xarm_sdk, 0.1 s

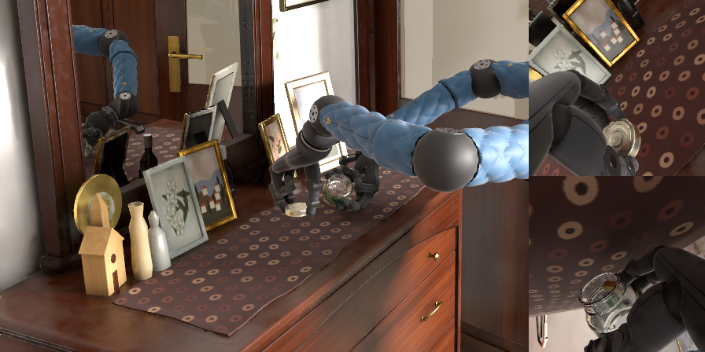R 579 100 76, 25 96 15, -60 28 -75, 51, tips 17 14 124, 27 81 125, 6 82 125, -14 43 56. L 512 375 136, 0 0 -100, -97 25 0, 42, tips 17 -19 124, 26 -77 125, 6 -78 124, -14 -42 56. Camera -296 1724 688, 52 -80 -30, -84 -53 -5
right.set_servo_cartesian([578.7, 99.6, 76.3, -78.5, 40.3, -7.2])
right.set_gripper_position(452)
right.move_thumb(16.8, 13.7, 123.6)
right.move_index(26.6, 80.9, 124.8)
right.move_middle(5.6, 81.6, 124.8)
right.move_ring(-13.6, 42.9, 56.1)
left.set_servo_cartesian([512.1, 374.8, 135.8, 179.9, -0.3, -104.4])
left.set_gripper_position(370)
left.move_thumb(16.6, -18.8, 123.5)
left.move_index(26.2, -76.6, 124.6)
left.move_middle(5.6, -77.6, 124.5)
left.move_ring(-13.5, -42.5, 56.1)

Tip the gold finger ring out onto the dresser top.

right.set_servo_cartesian([578.8, 98.8, 72.6, -78.5, 48.5, -9.3])
right.set_gripper_position(322)
right.move_thumb(19.9, 46.6, 115.7)
right.move_index(25.7, 64.2, 122.5)
right.move_middle(5.6, 63.0, 120.3)
right.move_ring(-13.4, 43.0, 56.1)
left.set_servo_cartesian([512.0, 374.6, 136.0, 179.9, -0.3, -104.4])
left.set_gripper_position(236)
left.move_thumb(20.2, -50.9, 114.6)
left.move_index(25.3, -59.0, 120.6)
left.move_middle(5.6, -62.7, 120.4)
left.move_ring(-13.4, -42.5, 56.0)
